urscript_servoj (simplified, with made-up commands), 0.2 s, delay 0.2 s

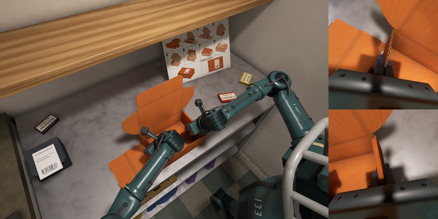R joints 104 33 -100 117 68 -84 94, 474 -100 24, 51 -7 -86, -13 -99 0, 12. L joints 92 31 -89 108 62 -91 87, 514 106 18, 51 11 -86, 18 -98 -2, 3. Torso joints 259. Base. Camera 218 325 751, 44 -44 -79, -67 -74 4
right: servoj([1.8153, 0.5690, -1.7446, 2.0500, 1.1929, -1.4671, 1.6461])
right: rq_move(227)
left: servoj([1.6108, 0.5446, -1.5488, 1.8934, 1.0755, -1.5894, 1.5101])
left: rq_move(249)
set_torso([0.259])
set_base([0.000, 0.000, 0.0000])

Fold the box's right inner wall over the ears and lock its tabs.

right: servoj([1.8038, 0.5631, -1.7682, 2.0657, 1.1425, -1.4699, 1.6822])
right: rq_move(255)
left: servoj([1.6063, 0.5451, -1.4940, 1.7615, 1.2731, -1.5781, 1.2994])
left: rq_move(218)
set_torso([0.258])
set_base([0.000, 0.000, -0.0003])
